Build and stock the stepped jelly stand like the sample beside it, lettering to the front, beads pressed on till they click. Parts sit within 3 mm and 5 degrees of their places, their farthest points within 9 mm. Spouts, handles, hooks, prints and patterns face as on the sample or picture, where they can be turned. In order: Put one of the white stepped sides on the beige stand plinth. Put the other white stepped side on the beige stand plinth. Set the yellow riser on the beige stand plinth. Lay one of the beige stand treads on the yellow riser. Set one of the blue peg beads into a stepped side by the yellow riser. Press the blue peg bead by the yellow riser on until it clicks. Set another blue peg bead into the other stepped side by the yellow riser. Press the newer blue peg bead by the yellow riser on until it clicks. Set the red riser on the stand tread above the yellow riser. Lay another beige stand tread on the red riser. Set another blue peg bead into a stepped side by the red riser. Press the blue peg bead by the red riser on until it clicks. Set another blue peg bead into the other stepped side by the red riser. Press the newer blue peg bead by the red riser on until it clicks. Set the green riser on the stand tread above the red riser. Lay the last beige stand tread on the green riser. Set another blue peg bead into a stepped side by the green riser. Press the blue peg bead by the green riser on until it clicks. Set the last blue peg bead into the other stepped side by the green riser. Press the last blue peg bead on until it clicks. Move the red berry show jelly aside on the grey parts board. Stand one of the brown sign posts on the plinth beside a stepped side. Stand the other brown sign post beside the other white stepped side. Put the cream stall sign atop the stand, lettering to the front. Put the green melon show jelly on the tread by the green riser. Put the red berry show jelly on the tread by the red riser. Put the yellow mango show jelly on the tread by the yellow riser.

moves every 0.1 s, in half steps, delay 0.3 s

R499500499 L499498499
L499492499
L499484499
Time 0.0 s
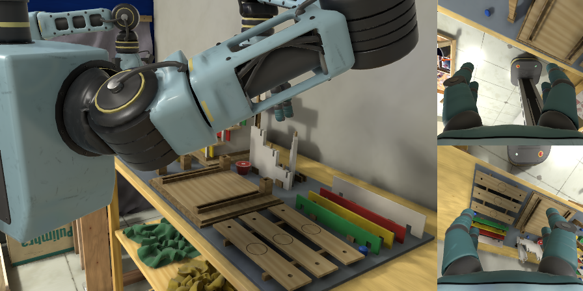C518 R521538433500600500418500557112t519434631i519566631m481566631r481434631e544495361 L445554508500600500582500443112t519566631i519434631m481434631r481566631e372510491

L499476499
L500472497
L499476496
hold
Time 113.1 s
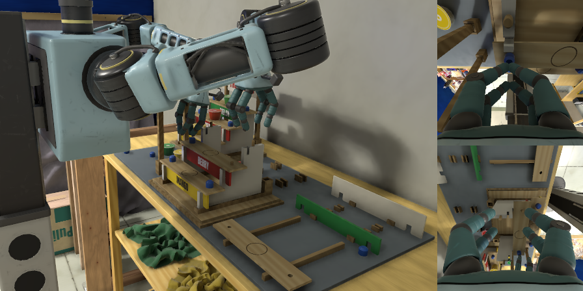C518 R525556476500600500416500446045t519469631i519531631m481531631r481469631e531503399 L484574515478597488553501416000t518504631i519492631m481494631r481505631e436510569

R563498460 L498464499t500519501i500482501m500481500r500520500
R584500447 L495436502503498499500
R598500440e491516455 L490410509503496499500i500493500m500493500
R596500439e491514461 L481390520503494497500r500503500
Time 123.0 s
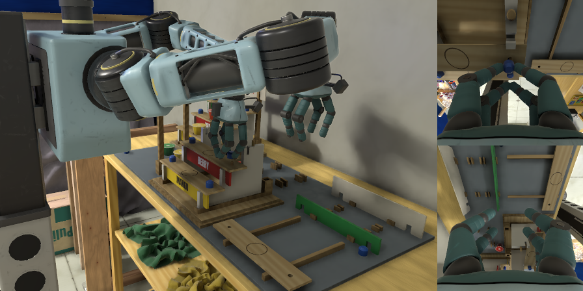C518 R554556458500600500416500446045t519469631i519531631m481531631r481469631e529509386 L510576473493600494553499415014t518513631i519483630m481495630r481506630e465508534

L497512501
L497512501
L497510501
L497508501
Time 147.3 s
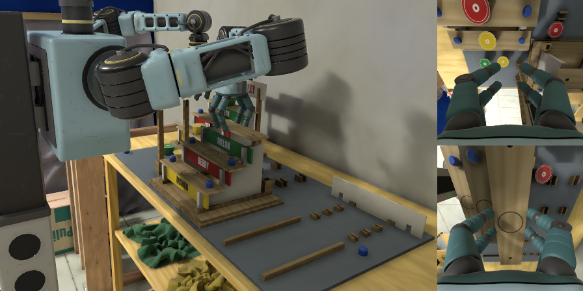C518 R514566505501600500584499554048t519469631i519533631m481533631r481468631e531509431 L489556559500600500553500415030t518523631i519477631m481477631r481523631e414506576

R500498496
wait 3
R497504497
R495508496501500498500
R495512496
R497512497
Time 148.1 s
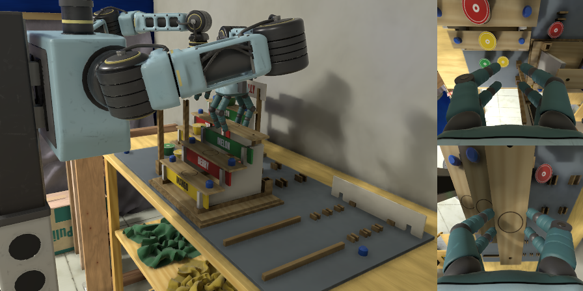C518 R514566505501600500584499554048t519469631i519533631m481533631r481468631e531509430 L489556559500600500553500415030t518523631i519477631m481477631r481523631e414506576

R499514497
R499518497
R499520497
R499520497
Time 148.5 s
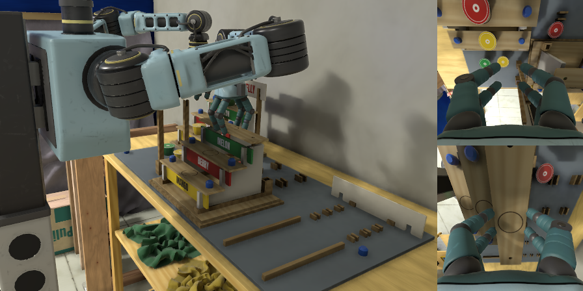C518 R514568505501600500584499554048t519469631i519533631m481533631r481468631e532510430 L489556559500600500553500415030t518523631i519477631m481477631r481523631e414506576

hold
R499506497
hold
hold
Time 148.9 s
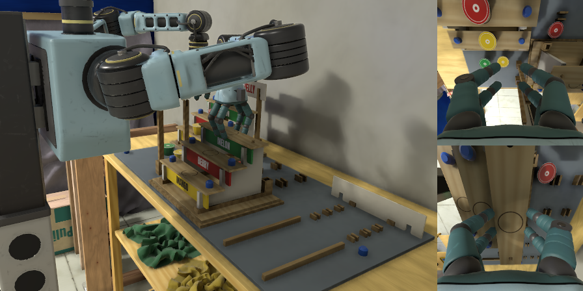C518 R514571505501600500584499554048t519469631i519533631m481533631r481468631e532512430 L489556559500600500553500415030t518523631i519477631m481477631r481523631e414506576

Rt500506499i500489498m500490498r500510498
R498498499t500499500i500499500m500499500r500499500
Rt500498500i500502500m500502500r500498500
R499496497t500496500i500504500m500504500r500496500
R499490497t500492500i500508500m500508500r500492500
R499482497t500492500i500508500m500508500r500492500
R499478497t500495500i500505500m500505500r500494500
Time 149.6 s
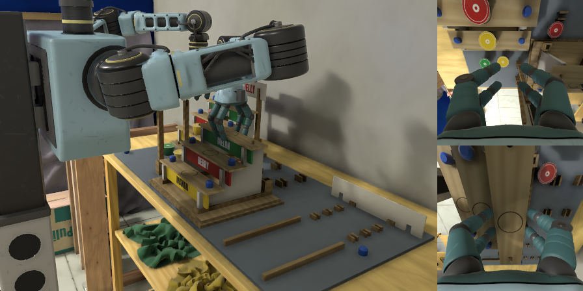C518 R514571505501600500584499554053t519466631i519535631m481535631r481466631e532512431 L489556559500600500553500415030t518523631i519477631m481477631r481523631e414506576

R499478497r500498500
R499484497
hold
hold
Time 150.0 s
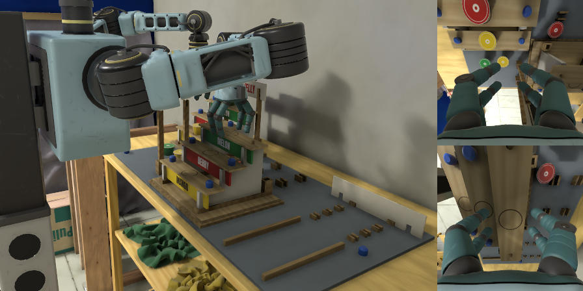C518 R514568505501600500584499554066t519459631i519541631m481541631r481459631e532510430 L489556559500600500553500415030t518523631i519477631m481477631r481523631e414506576

hold
R499484497t500506500i500494500m500494500r500505500
R502468494501502498500t500512500i500488500m500488500r500512500
R511446485t500512500
R522438470500504500500t500510500i500489500m500489500r500511500
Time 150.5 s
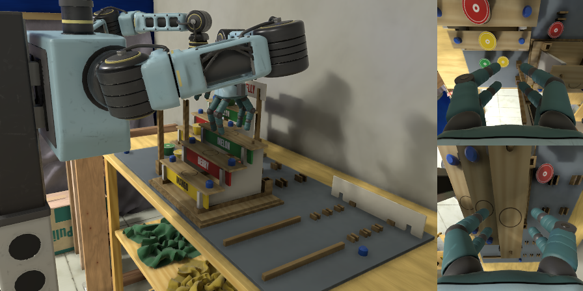C518 R514567505501600500584499554066t519459631i519541631m481541631r481459631e531510430 L489556559500600500553500415030t518523631i519477631m481477631r481523631e414506576

R539446449500504500500t500504500i500494499m500494499r500506499
R556470430497506501500t500503500i500495500m500495500r500504500
R569498414498506499500t500505499i500493498m500493498r500508498
R578524405496508500500t500501500i500499500m500499500r500501500e511518409
